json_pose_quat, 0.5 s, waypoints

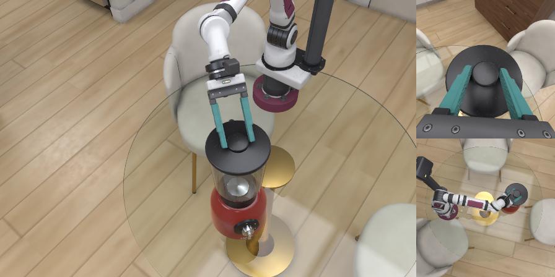R 481 171 386, 46 58 -67, 79 -62 0, 51. Camera 864 451 1030, -43 -41 -80, -62 78 -7
{"arm": {"position": [0.481, 0.171, 0.386], "rotation": [0.178, -0.821, -0.399, -0.366], "gripper": 0.051}}

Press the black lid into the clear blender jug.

{"arm": {"position": [0.481, 0.171, 0.381], "rotation": [0.178, -0.822, -0.399, -0.365], "gripper": 0.041}}
